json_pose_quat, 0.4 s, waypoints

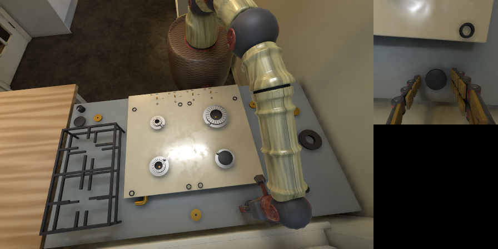R 833 25 25, 0 0 -100, -3 100 0, 63. Base. Camera 781 -193 747, -42 5 -91, 18 98 -4
{"arm": {"position": [0.833, 0.025, 0.025], "rotation": [0.002, 0.017, -1.000, 0.001], "gripper": 0.063}, "base": [0.000, 0.000, 0.000]}

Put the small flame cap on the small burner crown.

{"arm": {"rotation": [0.002, 0.017, -1.000, 0.002], "gripper": 0.037}}
